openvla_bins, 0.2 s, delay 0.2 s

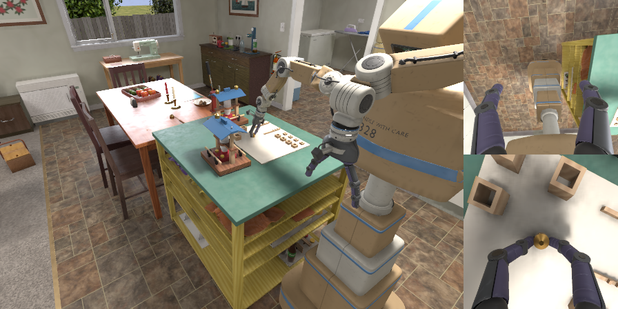R 136 -127 1590, -20 74 64, 57 -44 69, 20, tips 0 -18 145, 0 19 146. L 257 82 656, 2 85 53, -53 -44 72, 126, tips 0 75 146, 0 -74 147. Base. Camera 768, -2 -85 -53

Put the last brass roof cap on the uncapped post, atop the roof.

128 125 126 128 128 128 8 128 128 128 128 128 128 128 128 128 128 128 128 255 128 128 128 128 128 128 128 128 128
